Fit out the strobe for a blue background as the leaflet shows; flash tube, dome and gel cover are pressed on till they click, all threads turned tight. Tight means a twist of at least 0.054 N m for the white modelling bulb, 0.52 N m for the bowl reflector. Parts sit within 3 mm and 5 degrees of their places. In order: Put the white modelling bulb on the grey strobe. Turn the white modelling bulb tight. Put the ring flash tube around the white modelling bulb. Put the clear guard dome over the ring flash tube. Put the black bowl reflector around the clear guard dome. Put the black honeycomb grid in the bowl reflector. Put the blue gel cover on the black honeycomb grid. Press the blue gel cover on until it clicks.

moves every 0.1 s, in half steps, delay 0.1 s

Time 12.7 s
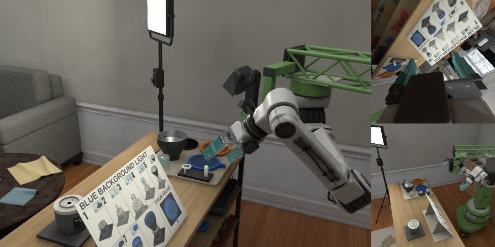C521 R523613478438574526430463439094e615630466

hold
R500496500
R500490500e500490500
R500480500e500480500
R500470500e500470500
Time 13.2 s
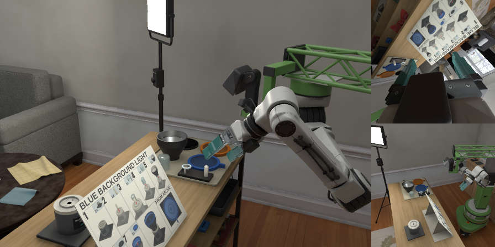C521 R523611478438574526430463439094e615628466

R500460500e500462500
R500450500e499452498
R500448500e497452499
R500452500e497454499
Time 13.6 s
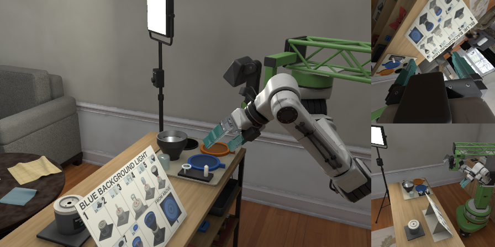C521 R523601478438574526430463439094e614619465

R501456502e500456500
R501458502e500458500
R500460500e500460500
R500462500e500462500
